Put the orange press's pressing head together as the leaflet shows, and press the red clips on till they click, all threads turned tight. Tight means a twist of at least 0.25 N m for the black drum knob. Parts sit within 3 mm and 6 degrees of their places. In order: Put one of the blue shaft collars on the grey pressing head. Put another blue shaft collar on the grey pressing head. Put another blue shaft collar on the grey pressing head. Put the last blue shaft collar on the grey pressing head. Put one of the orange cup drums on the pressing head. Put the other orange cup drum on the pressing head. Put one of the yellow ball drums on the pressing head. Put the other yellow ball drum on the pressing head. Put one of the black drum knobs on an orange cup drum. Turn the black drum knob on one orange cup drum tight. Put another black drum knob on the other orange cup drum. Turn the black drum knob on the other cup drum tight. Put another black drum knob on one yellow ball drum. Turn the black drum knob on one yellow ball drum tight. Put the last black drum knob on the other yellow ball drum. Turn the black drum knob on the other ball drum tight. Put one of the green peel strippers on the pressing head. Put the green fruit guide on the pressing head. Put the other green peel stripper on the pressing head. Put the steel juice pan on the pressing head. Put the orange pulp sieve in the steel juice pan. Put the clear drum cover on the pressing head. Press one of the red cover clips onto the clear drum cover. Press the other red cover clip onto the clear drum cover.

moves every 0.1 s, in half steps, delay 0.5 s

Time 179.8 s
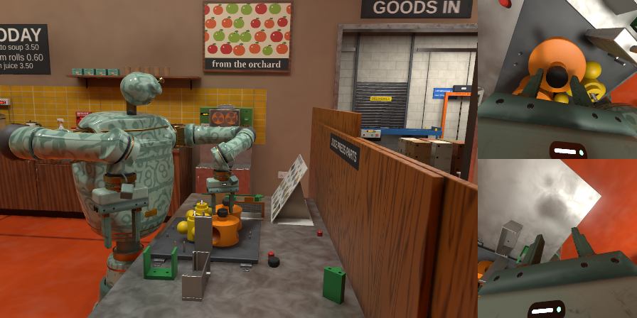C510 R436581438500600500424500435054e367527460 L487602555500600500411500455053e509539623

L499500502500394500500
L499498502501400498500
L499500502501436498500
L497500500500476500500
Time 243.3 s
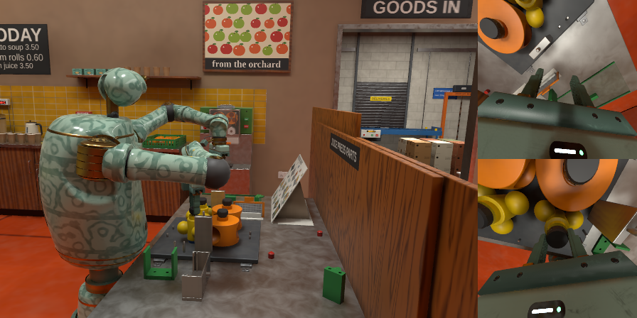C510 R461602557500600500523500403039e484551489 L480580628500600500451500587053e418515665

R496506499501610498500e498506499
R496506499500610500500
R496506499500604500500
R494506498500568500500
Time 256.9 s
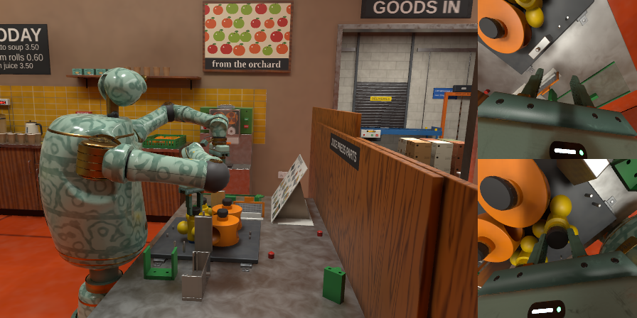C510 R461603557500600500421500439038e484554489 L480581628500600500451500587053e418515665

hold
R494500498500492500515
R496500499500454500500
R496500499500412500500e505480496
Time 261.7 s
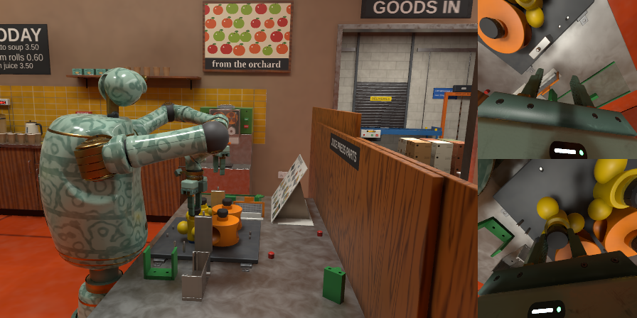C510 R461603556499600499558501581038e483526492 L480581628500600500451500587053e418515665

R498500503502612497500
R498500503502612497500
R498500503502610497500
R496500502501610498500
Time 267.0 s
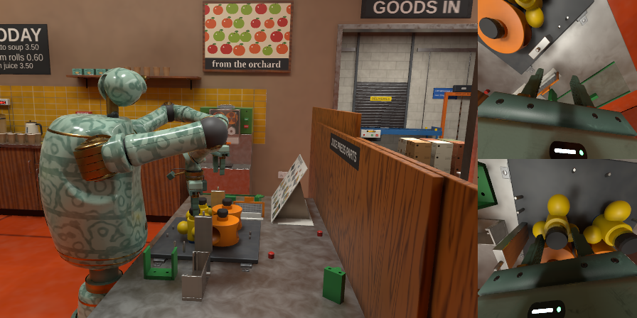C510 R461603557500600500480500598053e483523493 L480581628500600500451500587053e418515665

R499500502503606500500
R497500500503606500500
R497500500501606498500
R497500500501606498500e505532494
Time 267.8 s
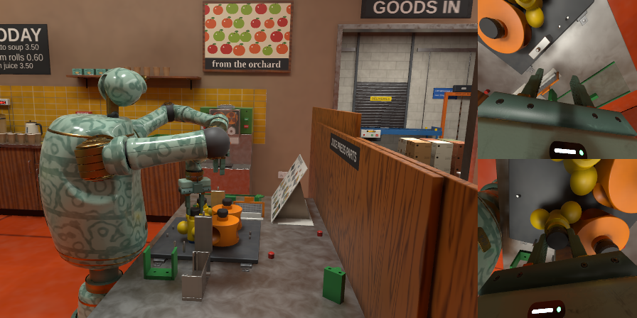C510 R461603557499600500597501525038e484531491 L480581628500600500451500587053e418515665

R497500500501606498500
R496500499501606498500
R496500499501606498500
R496500499500600500500
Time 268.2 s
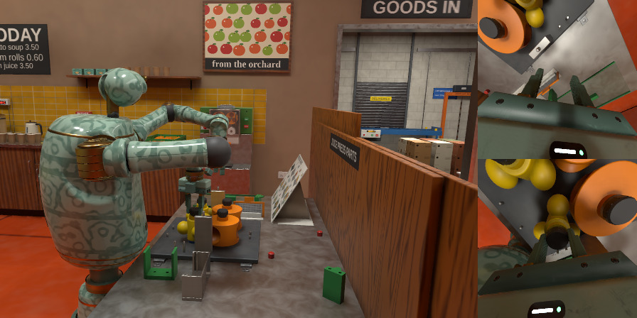C510 R461603557499600500587501450038e485537490 L480581628500600500451500587053e418515665

R494500501500564500500
R494500501500524500500
hold
hold
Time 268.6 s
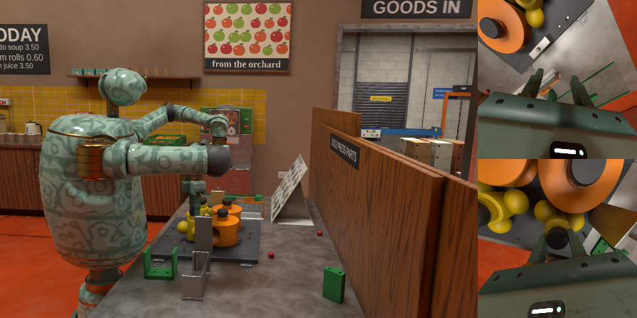C510 R461603557500600500527500404038e485543489 L480581628500600500451500587053e418515665

R494500501500546500500
R494500501500592500500
R494500501500612500500
R494500501500612500500
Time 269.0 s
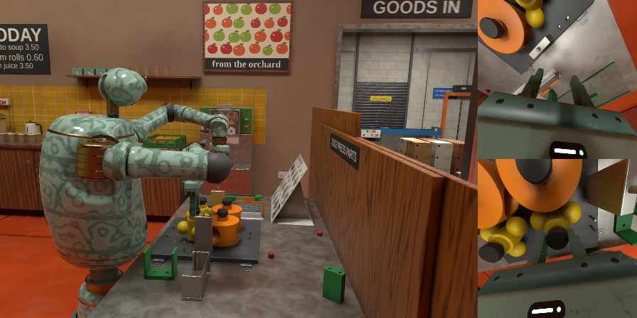C510 R461603557500600500489500401038e485546489 L480581628500600500451500587053e418515665

R494500501501614498500e490548503
R494500501503606500500
R494500501503568500500
hold
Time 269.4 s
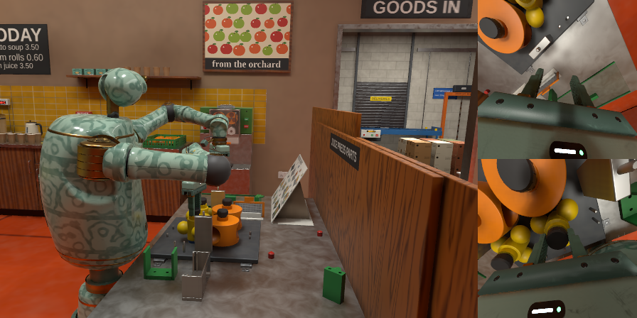C510 R461603556500600500449500414038e485550489 L480581628500600500451500587053e418515665

R496500499500508500500
hold
hold
R494500498499458502514
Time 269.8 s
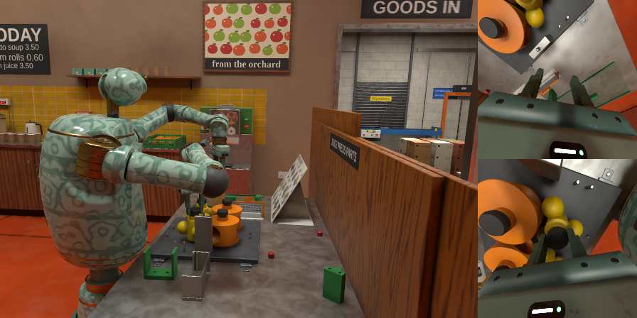C510 R461603557500600500404500473039e483558489 L480581628500600500451500587053e418515665

R496500499499412502500
R498500499500392500500
R500498500500390500500
R500498500500390500500
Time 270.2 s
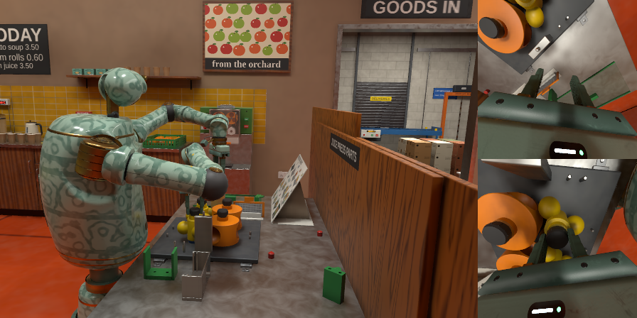C510 R461603557500600500402500478039e483558489 L480581628500600500451500587053e418515665

R500498500500398500500
R498500499500436500500
R498498499500476500500
R500498500
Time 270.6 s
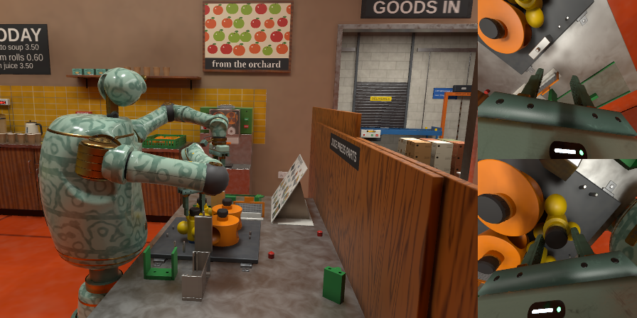C510 R461604557500600500432500427053e484551489 L480581628500600500451500587053e418515665

hold
R500500500500506500460
R498500499500534500460
R498500499500558500460
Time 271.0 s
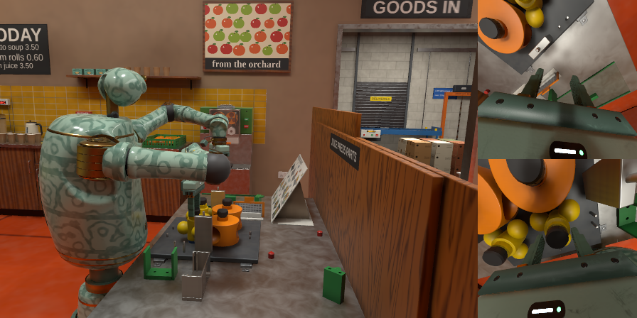C510 R461604557500600500484500401053e485546489 L480581628500600500451500587053e418515665

R500500500500548500490
R500500500500522500490
R500500497500508500490
hold
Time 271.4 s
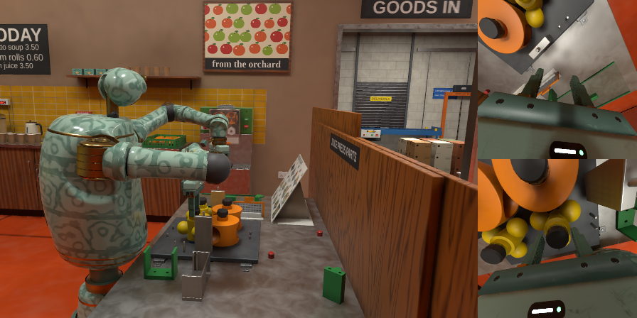C510 R461603557500600500481500402039e485547489 L480581628500600500451500587053e418515665

hold
hold
R498500499500504500514
hold
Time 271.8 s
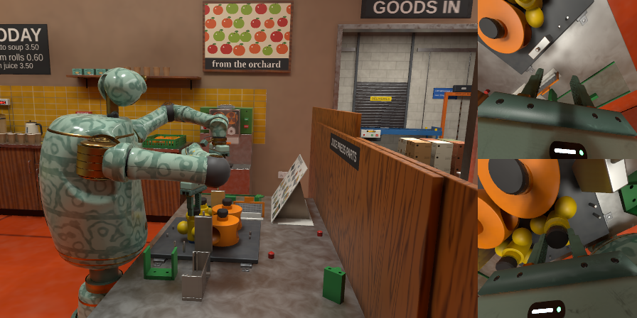C510 R461603557500600500457500410038e485549489 L480581628500600500451500587053e418515665

R500494500
R500470500
R504446498500496497503
R523438482496486492500
R544444463494478488500
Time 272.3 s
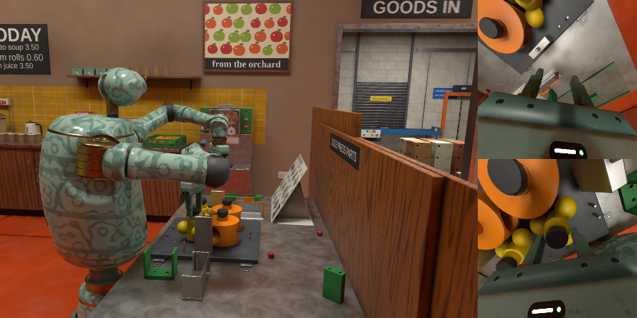C510 R461604557500600500456500410052e485549489 L480581628500600500451500587053e418515665

R567466445495474486500
R584486435496474485505
R590498430495474484500
R592498428495474484500
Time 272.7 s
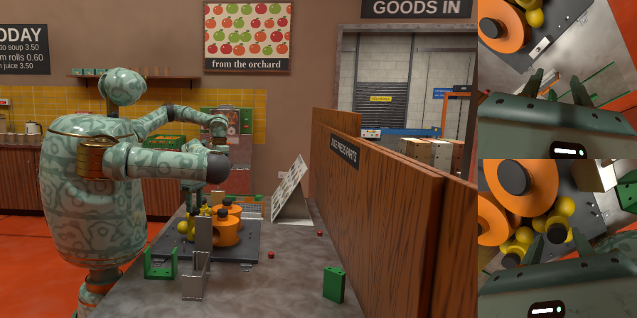C510 R462596556501600500458500409055e485542488 L480581628500600500451500587053e418515665

R590498430496474485500
R590498427497474483504
R590498427497474483500
R590498430497474483500
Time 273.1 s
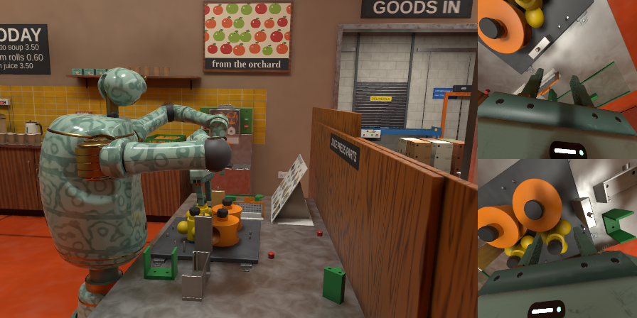C510 R477590545512599498476501403060e485533474 L480581628500600500451500587053e418515665

R589498431499474484500
R589498431500476483505
R588498430502476484500
R588498430502474484500
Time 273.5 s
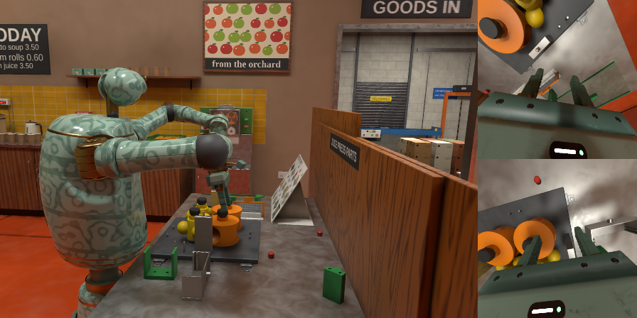C510 R496590530523597499495500400064e482530457 L480581628500600500451500587053e418515665

R588498433502474484500
R588498433505474484504
R588500433505474484500
R585506433506474485500
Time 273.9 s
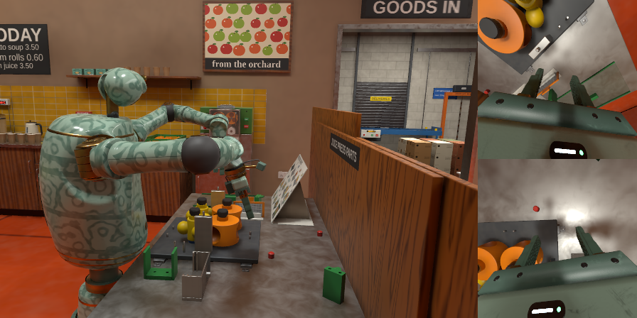C510 R515590516534594505513500401069e477531443 L480581628500600500451500587053e418515665

R584514435506472485500
R583524437506472485500
R579536441508472486500
R574546445511472485503
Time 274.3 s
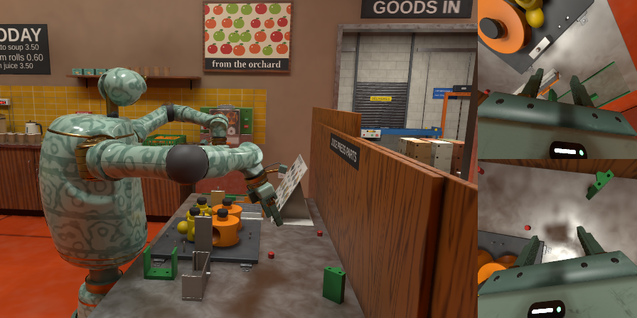C510 R534590502543589515532500405073e471536433 L480581628500600500451500587053e418515665

R569558449511472485500
R560562455509474487500
R545554468509480491500
R530540482506486495500
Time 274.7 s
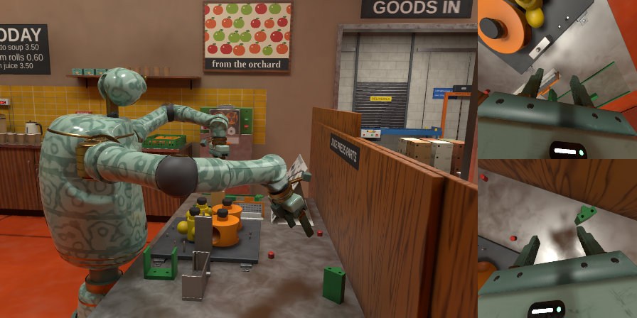C510 R552593489548583528551500414073e469542430 L480580628500600500451500587053e418515665

R514522495
R503506500501498498500
hold
hold
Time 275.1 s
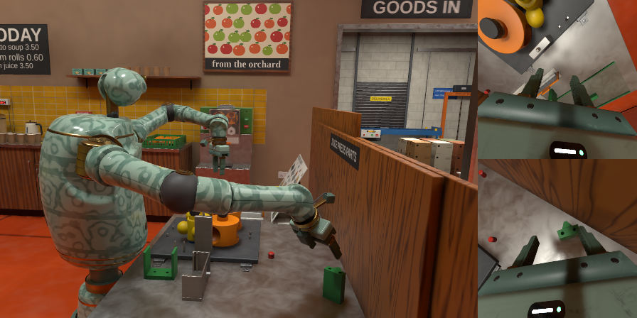C510 R567605478549576542566500425076e472552436 L480580628500600500451500587053e418515665

hold
hold
hold
R499500502
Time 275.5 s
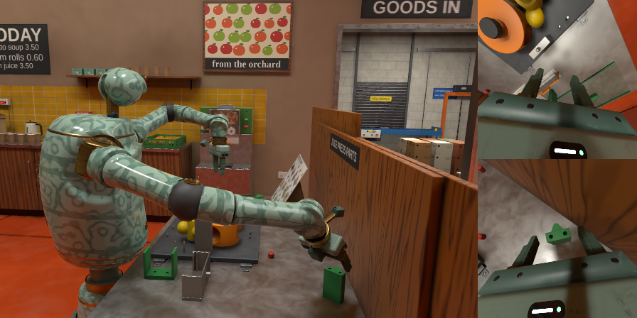C510 R570608476548575546569500428076e473555439 L480580628500600500451500587053e418515665

hold
hold
R499498502
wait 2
R505522506500498500500
R509544511500496500500
R506554512500496500500
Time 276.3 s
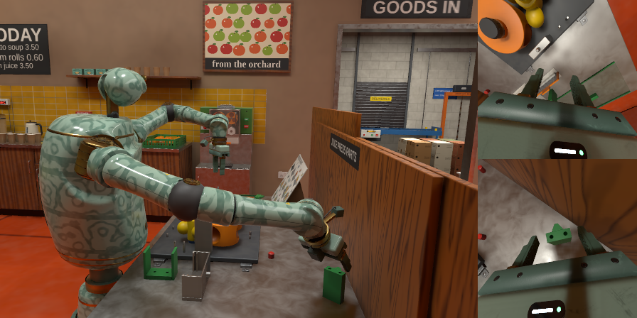C510 R570609476548575546569500428076e473555439 L480581628500600500451500587053e418515665

R502544504
R498526499
R498508499
hold
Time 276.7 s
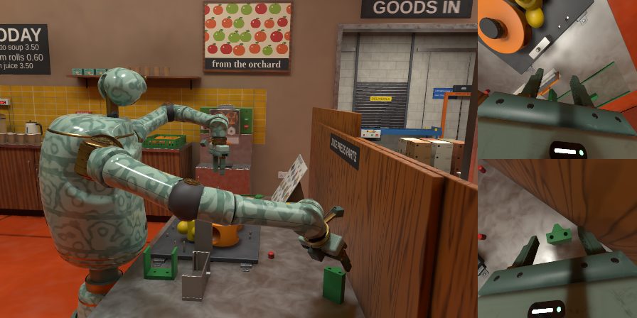C510 R571612478547575547570500429076e475558443 L480580628500600500451500587053e418515665

R499500502500500500460
R498500499500500500460
R498498499500500500460
R498498499500500500490
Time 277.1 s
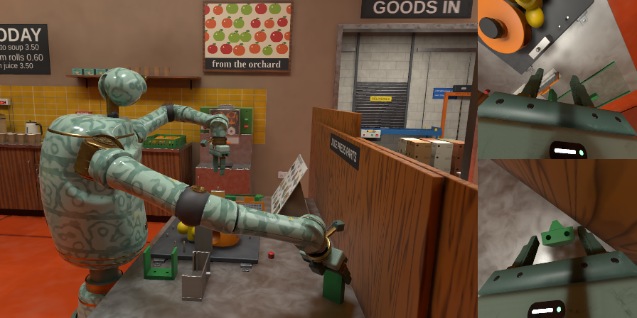C510 R571619478547574547571500429076e476561446 L480580628500600500451500587053e418515665

R500498500500500500490
R500498500500500500490
hold
hold
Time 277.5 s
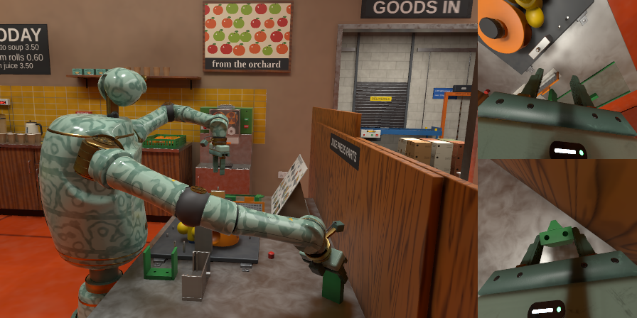C510 R571619478547574547571500429055e476561446 L480580628500600500451500587053e418515665

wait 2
R490476503500496500500
R475456507500492500500
R444452516501484498500
R411460527501476498500
R395464533502470501500
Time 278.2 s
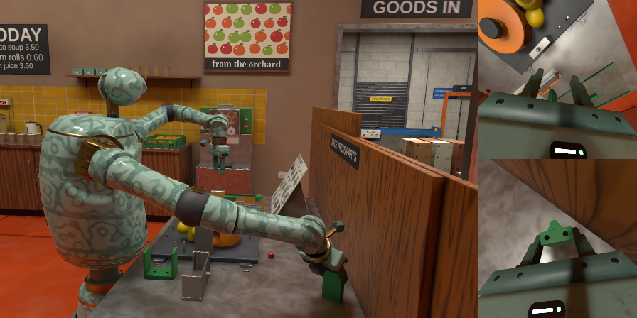C510 R572619478547574547571500429055e476561446 L480581628500600500451500587053e418515665

R392466533502468501500
R392466533502468501500
R392466533500468503500
R392466533500468503500
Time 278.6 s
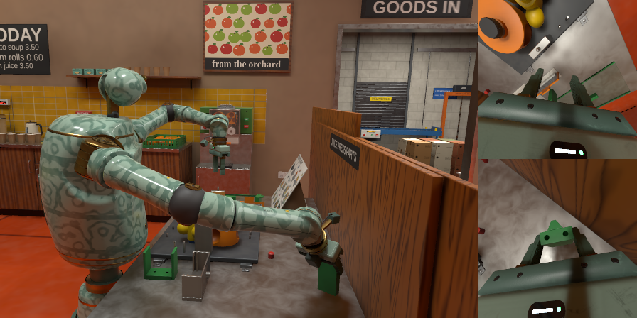C510 R563612481544574551576499435055e469556433 L480581628500600500451500587053e418515665

R392468533502468501500
R392466533502468501500
R392466533502468501500
R392466533502468501500
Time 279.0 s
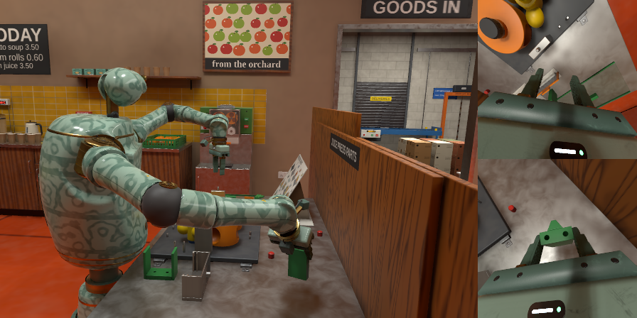C510 R541605487532574559588499453055e459552421 L480581628500600500451500587053e418515665

R393466531502468501500
R393464531502468501500
R393464531502468501500
R393466531500470503500
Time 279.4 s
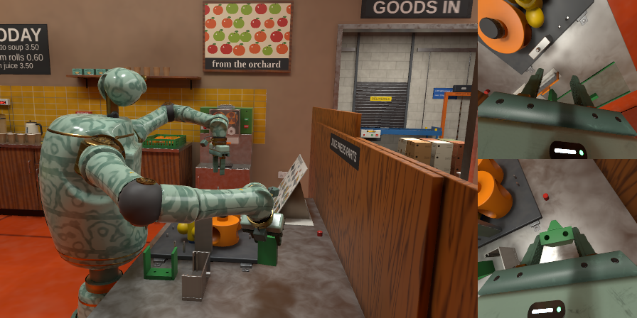C510 R518598494518574564597499474055e451548414 L480581628500600500451500587053e418515665

R398468528500472503500
R418474522500476500500
R444482516500482500500e498486499
R471490509502490501500e502488501
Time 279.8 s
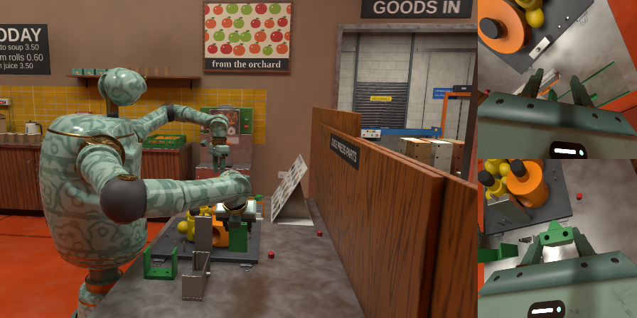C510 R496592500503574567600499496055e445546410 L480581628500600500451500587053e418515665

R490496503e498498499
hold
hold
hold
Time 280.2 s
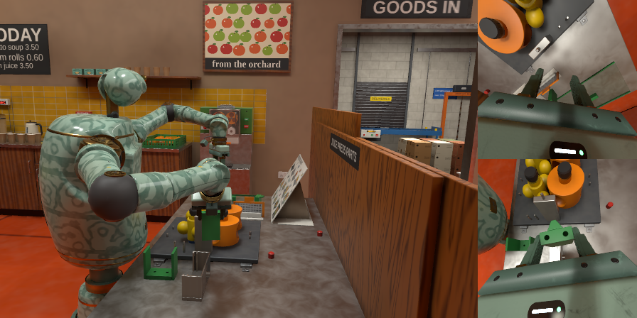C510 R477586505491575566599499514055e443544408 L480580628500600500451500587053e418515665

B498504497
B494510492
B490518487
R495496504 B487525482
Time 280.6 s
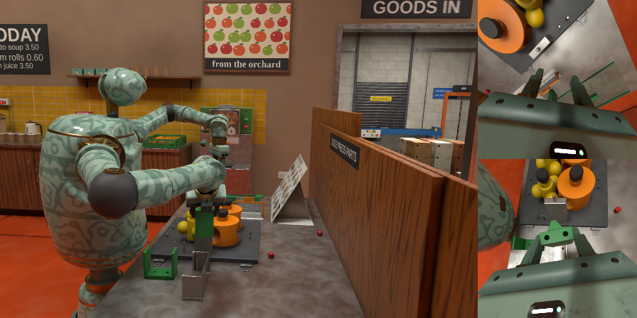C510 R475586506489574566599500517055e443543408 L480580628500600500451500587053e418515665

B484531477
B481536473
B479540471
B478543469
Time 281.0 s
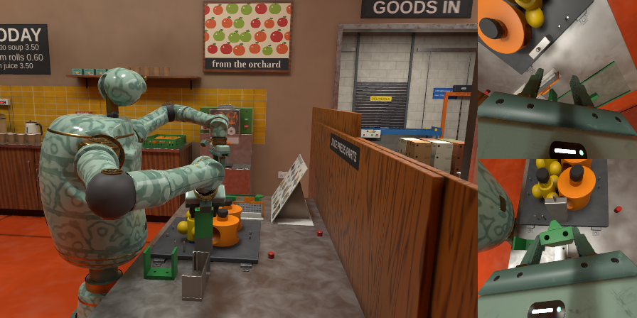C510 R473586506489574566599500516055e437543411 L480581628500600500452500588053e418515667

B478543468
B478543468
B479541470
B481538472
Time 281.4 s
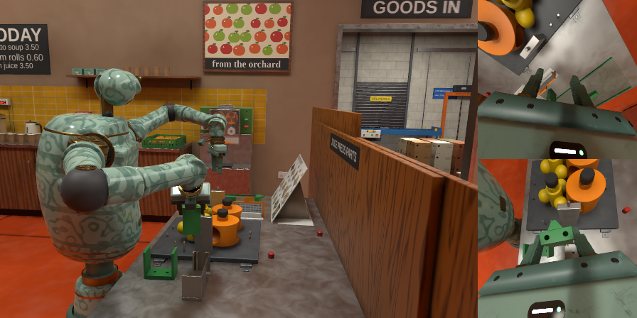C510 R461586513494574567600500509055e418543420 L476581634500600500458500591053e418515678

B483533475
B486527480
B489521485
B493514490
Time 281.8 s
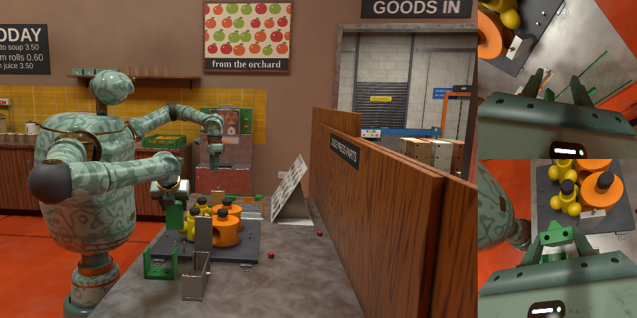C510 R446586523501574567600500499055e395543434 L473581642500600500467500594053e419515690

hold
hold
hold
hold
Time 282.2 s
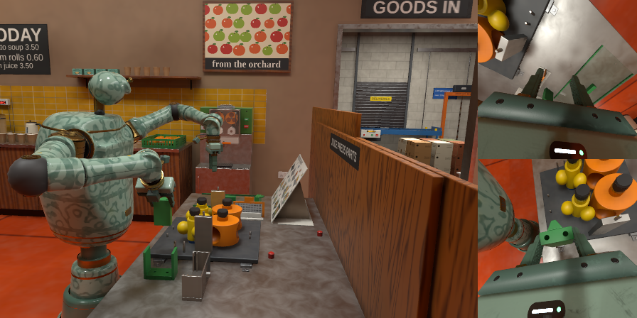C510 R437585530505574567600500493055e381543444 L471581648500600500473500596053e420515699

hold
hold
hold
hold
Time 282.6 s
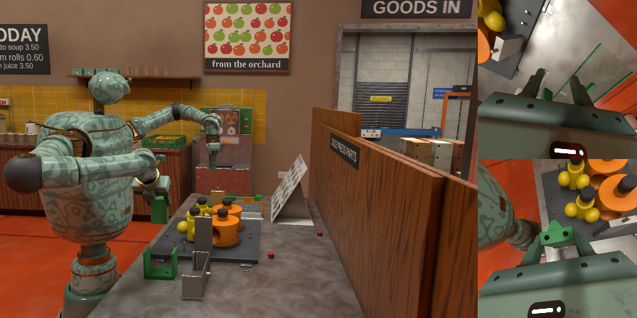C510 R435586532506574567600500491055e379543446 L471581649500600500474500597053e421515700

R516516505
R536534511
R554550514
R564558514
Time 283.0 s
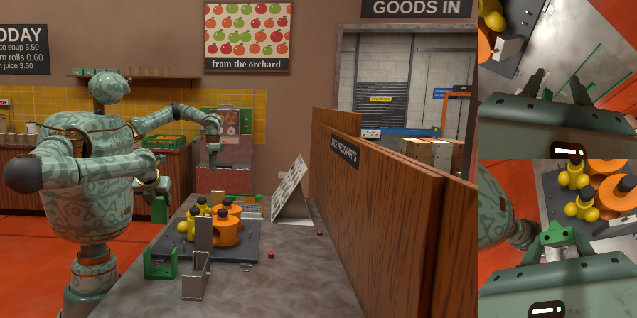C510 R435586532506574567600500491055e379543446 L471581649500600500474500597053e421515700

R553550512
R536534509
R516516505
hold
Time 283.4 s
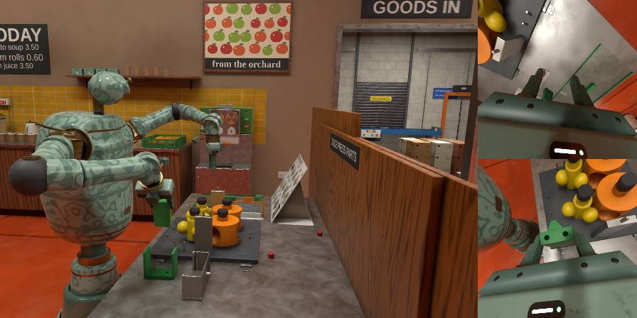C510 R440590533505574567600500492055e386546448 L471580649500600500474500597053e421515700

R500500500
hold
hold
hold
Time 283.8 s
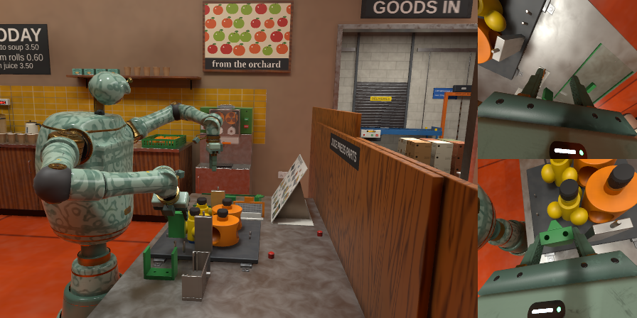C510 R450600535506574567600500491055e394550451 L471581649500600500474500597053e421515700

hold
R501510498497500500500
R502524497
R501536498
R498542499
R498544499
R497540500
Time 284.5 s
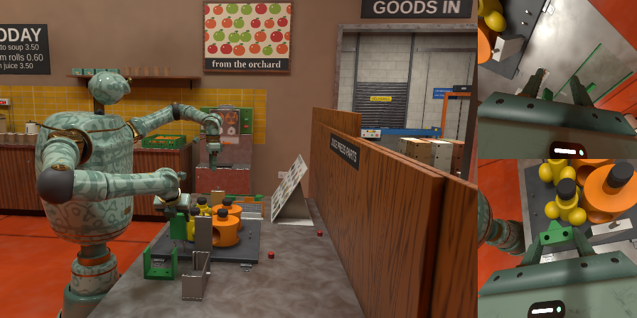C510 R451600536506574567600500491055e394551451 L471580649500600500474500597053e421515700

R497524500
hold
hold
R498500499499500502512
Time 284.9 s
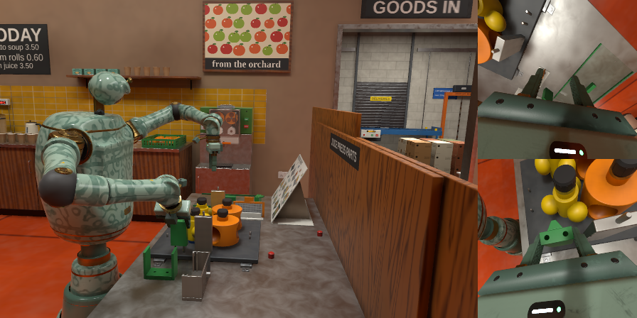C510 R451608535506575566600500491055e395554452 L471581649500600500474500597053e421515700

hold
hold
hold
R500494500
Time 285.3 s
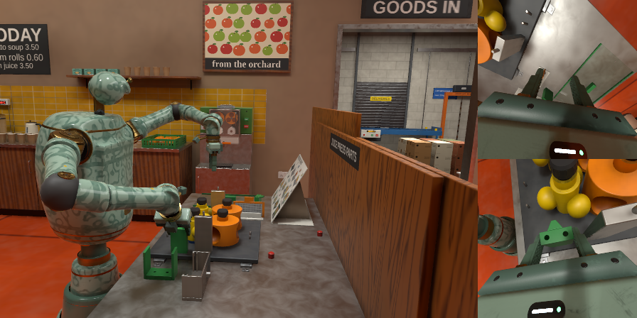C510 R451612535506575566600500491055e395555452 L471581649500600500474500597053e421515700

R498472496
R495452486496500499522
R481460452482498502500
R467480417468496504523
R460496395460496503500
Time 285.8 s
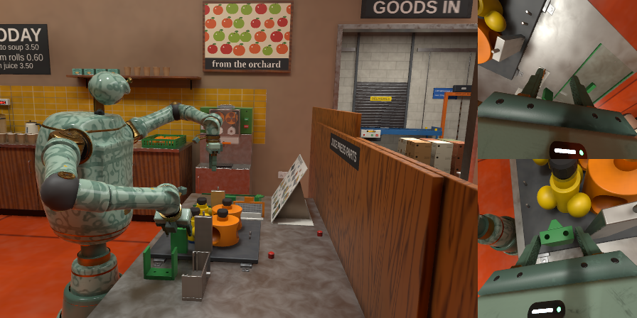C510 R451612535506575566600501491067e395555452 L471581649500600500474500597053e421515700

R460504395460496503500
R468512418468498504500
R478514445476498502500
R488510472
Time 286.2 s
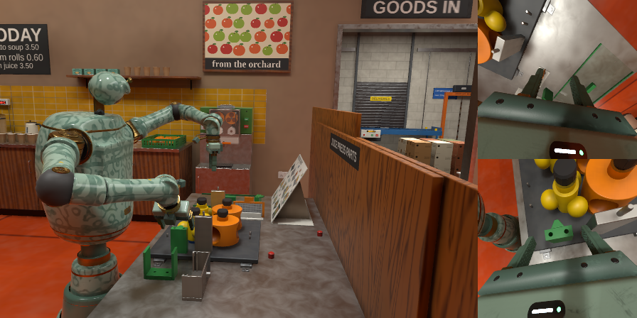C510 R448605528505580559600500492104e390549449 L471581649500600500474500597053e421515700

R495504489
R498502499499500502500
R498500499
hold
